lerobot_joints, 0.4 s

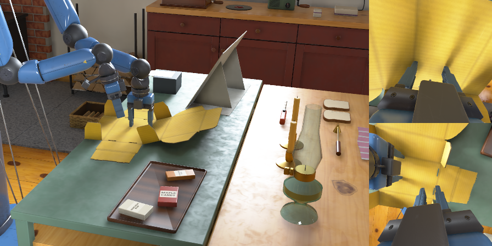R joints -19 4 101 -2 -91 -3, 493 -82 108, 25 5 -97, 36 -93 5, 26. L joints -20 24 59 0 -83 -70, 537 45 15, 0 0 -100, -100 0 0, 65. Torso joints 768. Base. Camera 999 -1733 819, -15 91 -40, 98 17 3
{"right_j1.pos": -19.0, "right_j2.pos": 4.5, "right_j3.pos": 101.3, "right_j4.pos": -2.0, "right_j5.pos": -91.5, "right_j6.pos": -3.1, "right_grip.pos": 28, "left_j1.pos": -20.3, "left_j2.pos": 23.8, "left_j3.pos": 58.8, "left_j4.pos": 0.1, "left_j5.pos": -82.6, "left_j6.pos": -69.8, "left_grip.pos": 69, "t1.pos": 767.5, "forward.pos": 0.0, "left.pos": 0.0, "turn_left.pos": 0.0}

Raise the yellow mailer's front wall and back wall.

{"right_j1.pos": -25.3, "right_j2.pos": -0.2, "right_j3.pos": 102.9, "right_j4.pos": 0.9, "right_j5.pos": -97.5, "right_j6.pos": -25.5, "right_grip.pos": 28, "left_j1.pos": -20.2, "left_j2.pos": 24.0, "left_j3.pos": 56.6, "left_j4.pos": 0.0, "left_j5.pos": -80.7, "left_j6.pos": -69.8, "left_grip.pos": 69, "t1.pos": 766.9, "forward.pos": 0.0, "left.pos": 0.0, "turn_left.pos": 0.0}
